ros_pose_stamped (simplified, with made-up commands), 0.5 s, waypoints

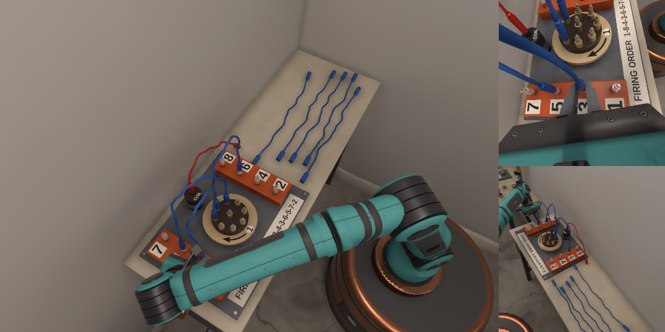R 786 259 99, -13 -64 -76, -98 21 0, 16. Camera 625 523 1014, 8 -53 -84, -98 -17 2
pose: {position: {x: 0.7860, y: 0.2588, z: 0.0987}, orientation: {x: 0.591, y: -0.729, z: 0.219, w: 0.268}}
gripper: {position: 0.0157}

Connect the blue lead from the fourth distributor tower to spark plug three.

pose: {position: {x: 0.7850, y: 0.2560, z: 0.0810}, orientation: {x: 0.592, y: -0.730, z: 0.215, w: 0.265}}
gripper: {position: 0.0000}
